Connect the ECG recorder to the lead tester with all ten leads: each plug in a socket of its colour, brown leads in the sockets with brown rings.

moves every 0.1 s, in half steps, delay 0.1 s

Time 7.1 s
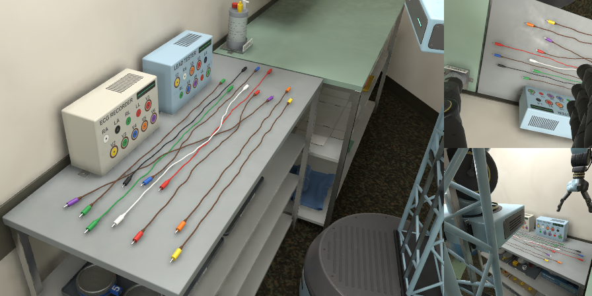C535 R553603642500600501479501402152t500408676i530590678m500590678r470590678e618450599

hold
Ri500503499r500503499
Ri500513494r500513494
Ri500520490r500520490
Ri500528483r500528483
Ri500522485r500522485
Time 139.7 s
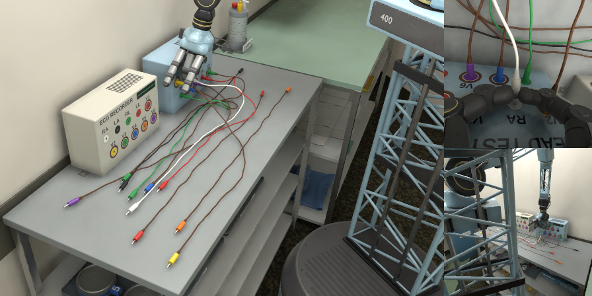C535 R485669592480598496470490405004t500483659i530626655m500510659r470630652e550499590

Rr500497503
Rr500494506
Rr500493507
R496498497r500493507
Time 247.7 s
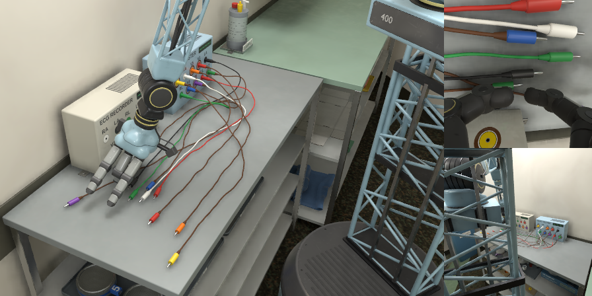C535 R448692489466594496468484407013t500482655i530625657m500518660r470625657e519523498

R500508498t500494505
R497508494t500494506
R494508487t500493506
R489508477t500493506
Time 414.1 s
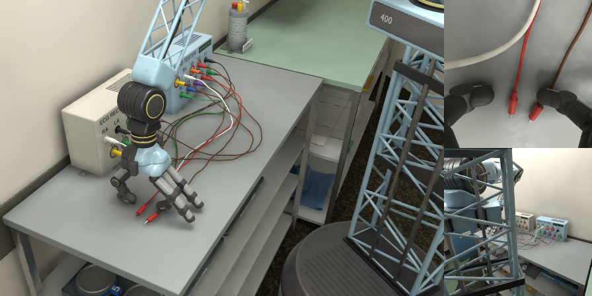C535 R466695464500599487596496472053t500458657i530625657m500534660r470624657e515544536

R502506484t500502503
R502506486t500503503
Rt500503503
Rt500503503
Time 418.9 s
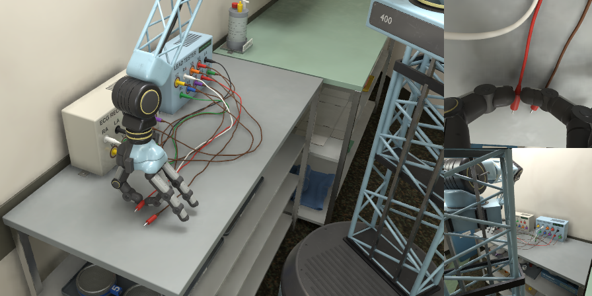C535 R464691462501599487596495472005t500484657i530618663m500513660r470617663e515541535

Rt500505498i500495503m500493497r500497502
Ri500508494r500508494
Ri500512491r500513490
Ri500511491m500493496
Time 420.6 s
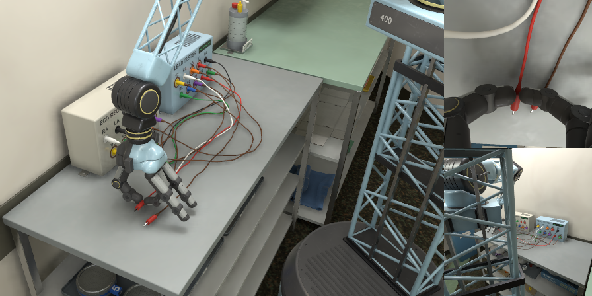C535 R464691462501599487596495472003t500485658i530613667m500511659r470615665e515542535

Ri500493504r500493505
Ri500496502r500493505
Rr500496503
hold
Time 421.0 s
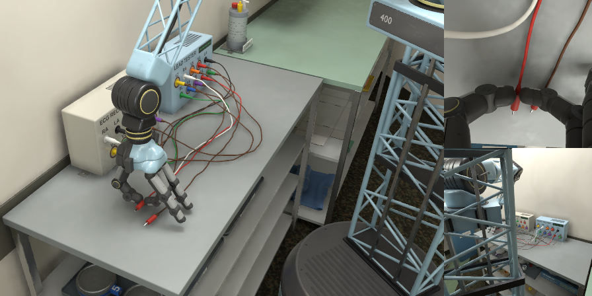C535 R464691462501599487596495472003t500485658i530603674m500511659r470607671e515542535

Rr500500499
hold
hold
hold
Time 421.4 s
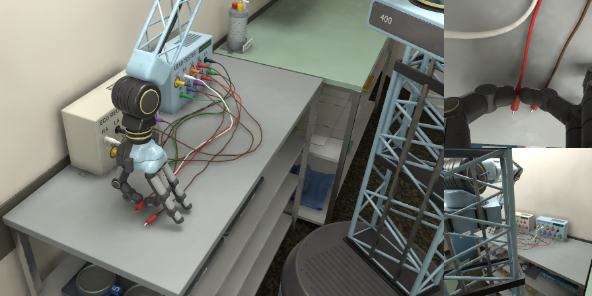C535 R464691462501599487596495472003t500485658i530602674m500511659r470603673e515542535

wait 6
Ri500509494r500509494
hold
Ri500509494
Ri500509494r500509494
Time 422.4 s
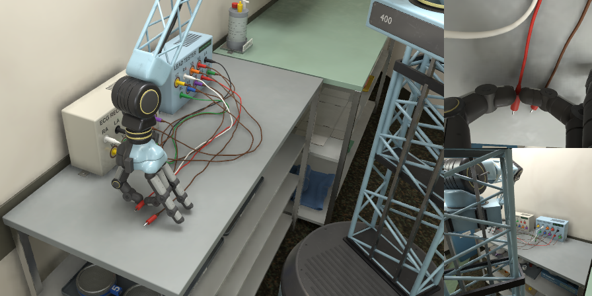C535 R464691462501599487596495472003t500485658i530606671m500511659r470605672e515542535

Ri500509494r500509494
Ri500509494r500508494
Ri500509493r500509493
hold
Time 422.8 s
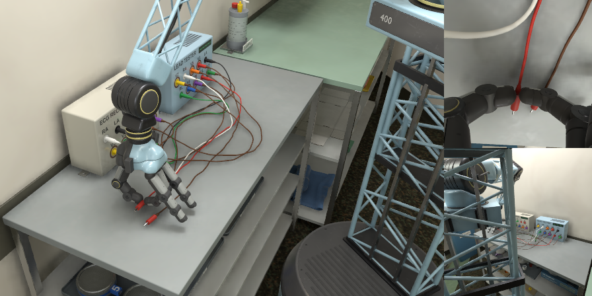C535 R464691462501599487596495472003t500485658i530616665m500511659r470612667e515542535

hold
R497478492500506500500
R494454485500514500500e502472498
R489430477500526498500e505450491
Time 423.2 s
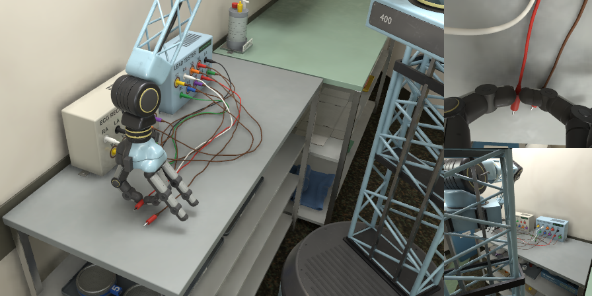C535 R463687461501599487595495468003t500485658i530620661m500511659r470617664e515538535

R487420479500538498500e508434483
R483410492500550498500e512420486
R483410512500558498500e518416500
R488418546500560498500
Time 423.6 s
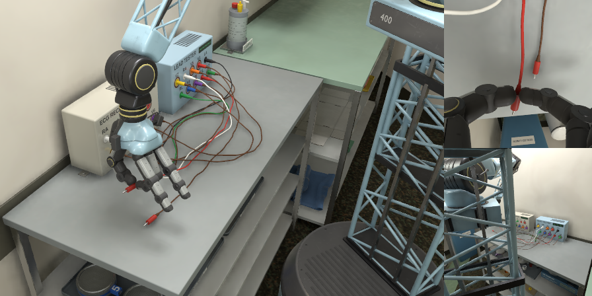C535 R461672458498599487582494443003t500485658i530620661m500511659r470617664e517528533

R491432574500560498500
R498448599498562498500
R503460617498562498500
R510474630498560498500
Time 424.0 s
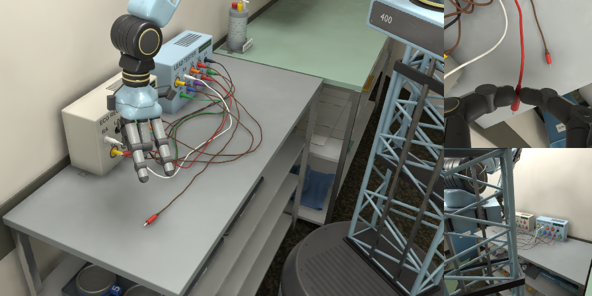C535 R460659474492599487550493414003t500485658i530620661m500511659r470617664e522510537

R515486633498556498500
R519502635500554498500
R523514632500556498500
R525526620500556498500
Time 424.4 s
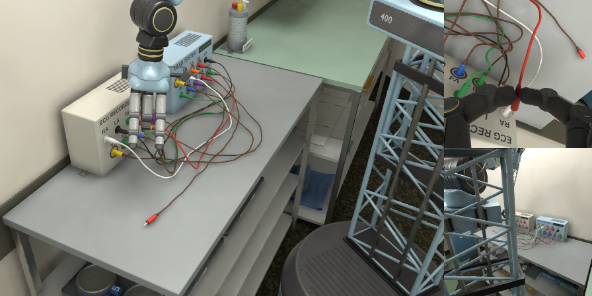C535 R463657502488599490512491401003t500485658i530620661m500511659r470617664e529498547

R526534608500554498500
R520542580500546500500
R513544555500536500500
R504538528500524500500
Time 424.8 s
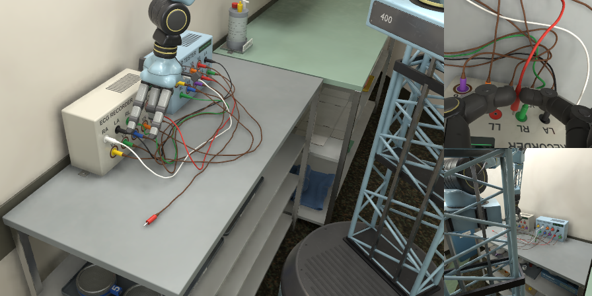C535 R467664522486599493476489404003t500485658i530620661m500511659r470617664e531496550

R496530517500514500500
R495516509
hold
R499500496
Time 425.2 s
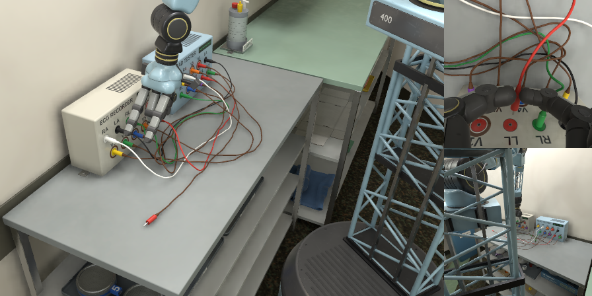C535 R467669525485599494467489406003t500485658i530620661m500511659r470617664e529500549

hold
hold
hold
R489502509500498498500
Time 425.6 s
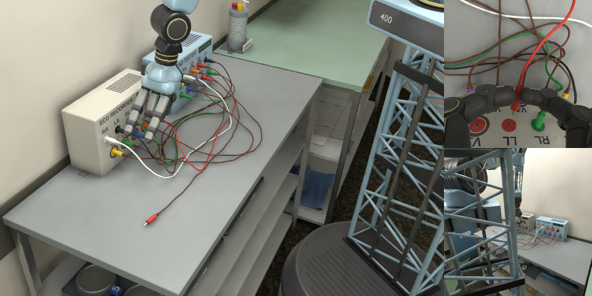C535 R467669525485599494467489406003t500485658i530620661m500511659r470617664e529500548

R476504517499494494500
R471504522
R474500517e503522536
R481498508e501514522
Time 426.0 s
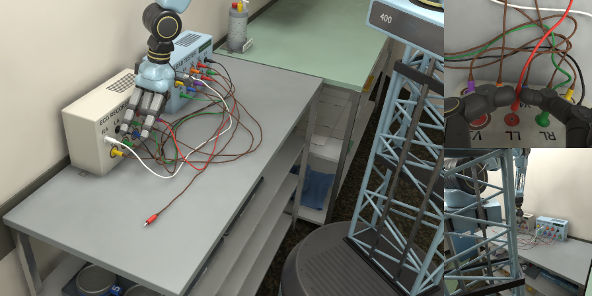C535 R462670528488599493469490405003t500485658i530620661m500511659r470617664e529505555

R483498506e500510512
R483498508500500502500
R483500508501500504500
R487498508
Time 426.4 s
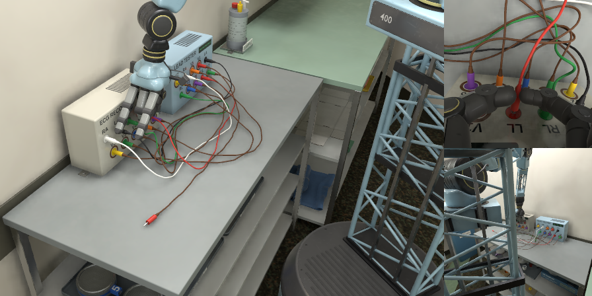C535 R459670529487599494470490405003t500485658i530620661m500512659r470617664e529507557

hold
hold
R489496505501502504500
R483494508501502508500
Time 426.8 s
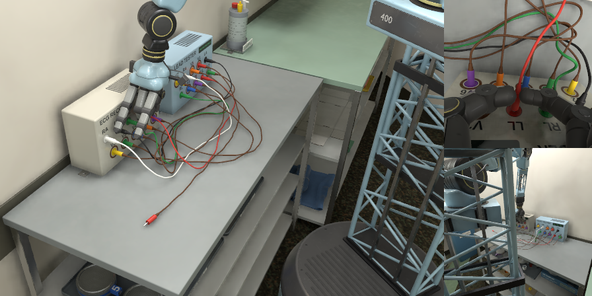C535 R458670530486599494469490405003t500485658i530620661m500512659r470617664e529506556

R479494511
R481494510502500504500i500506494r500508493
R481494510
R481494510500502502500r500508493
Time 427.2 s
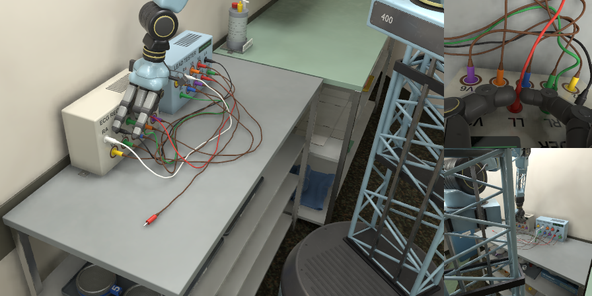C535 R457669530483598495470490405003t500485658i530621660m500512659r470619662e528506555

Ri500506495r500507493
Rr500507493
R485494508t500508495i500504496m500487493r500505495
R491494505t500503498i500499500m500495498r500502498
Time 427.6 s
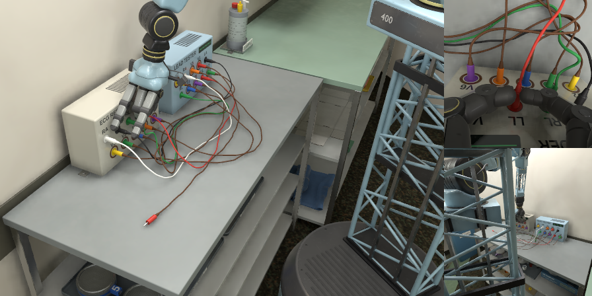C535 R457669530483598495470490405004t500485658i530624658m500512659r470624658e528505554

R495494505t500499500i500498502m500500501r500499501
R498494502m500501500
R502496502t500499500
R502496500t500499500i500501499m500501499
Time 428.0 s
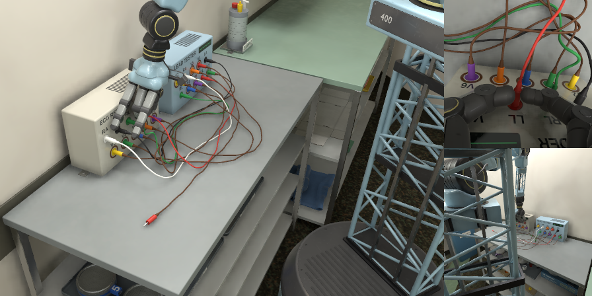C535 R457669530482598496470490405006t500484658i530621660m500513660r470623659e528504553

R502492498t500497500m500503500
R504486498t500495500i500501499m500505500r500501499
R508476497i500503498r500502498
R514466496
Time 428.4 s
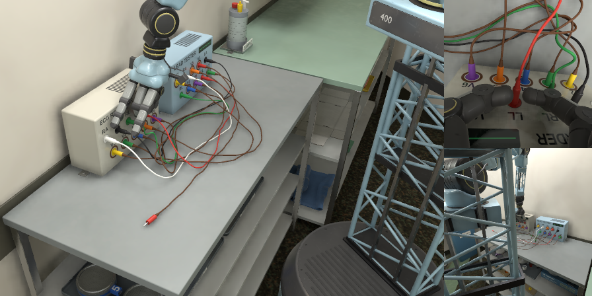C535 R457667530482598495469490405013t500481658i530622660m500517660r470623659e529503553

R515458492500498500500i500502498
R516466482500490500500r500503497
R513478472500482500500i500502498
R513494460500472498500i500504497
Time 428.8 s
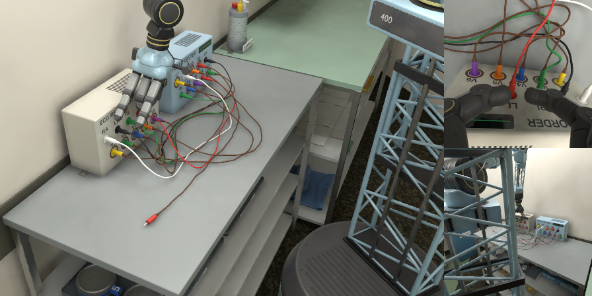C535 R461659527483598494475490404016t500479658i530622660m500518660r470622659e532496553

R509504446500462498500
R514508424502452498500i500502498r500504496
R518508405502446500500
R526504388502442500500
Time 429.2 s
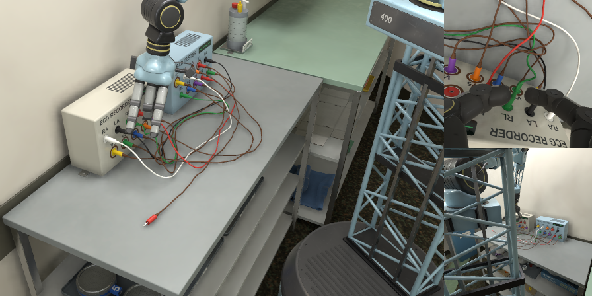C535 R463660515486599491502491400016t500479658i530625657m500518660r470622659e531498554

R532502383502444500500
R533500381502446500500
R533502379502446500500e482522466
R531506377500444500500e480530466
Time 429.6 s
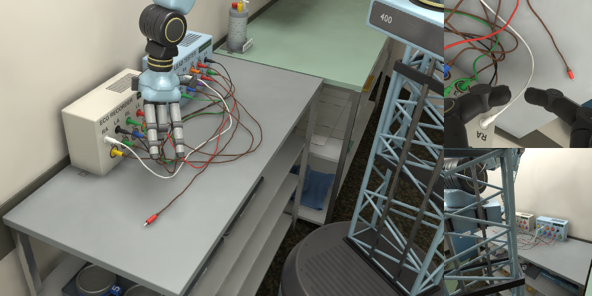C535 R469661491490599488540493409016t500479658i530625657m500518660r470622659e528500546

R527512380500444500500e477536459
R522520386502444500500e472548457
R513532400502444500500e471560463
R500544423502446500500e470574474
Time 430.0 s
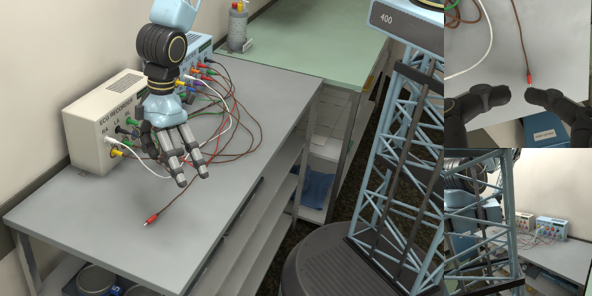C535 R475665465497599487576494436016t500479658i530625657m500518660r470622659e522511536

R489554445500450500500
R482556466500458502500
R480554482498466502500
R483542494498476502500
